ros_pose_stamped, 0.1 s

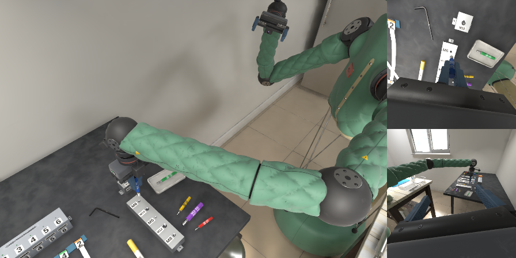R 513 -54 365, 23 97 -7, 95 -21 22, 110. L 905 559 129, 0 0 -100, -55 -83 0, 11. Camera 661 1010 798, 11 -73 -68, -99 -14 -1
right_pose: {position: {x: 0.5126, y: -0.0543, z: 0.3649}, orientation: {x: -0.519, y: -0.517, z: -0.577, w: 0.361}}
right_gripper: {position: 0.1100}
left_pose: {position: {x: 0.9054, y: 0.5586, z: 0.1289}, orientation: {x: -0.957, y: 0.289, z: -0.002, w: 0.002}}
left_gripper: {position: 0.0114}

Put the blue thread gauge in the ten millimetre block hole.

right_pose: {position: {x: 0.5128, y: -0.0546, z: 0.3650}, orientation: {x: -0.518, y: -0.516, z: -0.578, w: 0.361}}
left_pose: {position: {x: 0.8853, y: 0.5747, z: 0.1248}, orientation: {x: -0.957, y: 0.291, z: -0.001, w: 0.001}}
left_gripper: {position: 0.0084}
